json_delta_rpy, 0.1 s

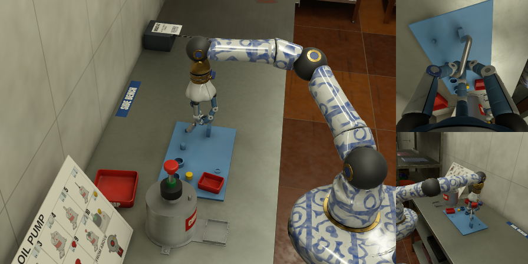R 526 -230 109, -9 5 -99, -71 70 10, 1, tips 0 -9 146, 8 4 146, -6 4 147. Base. Camera 374 1039 1159, 10 -75 -65, -99 -15 2

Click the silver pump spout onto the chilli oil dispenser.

{"arm": {"position": {"x": 0.3, "y": 1.0, "z": -3.1}, "grip": 0.00}}
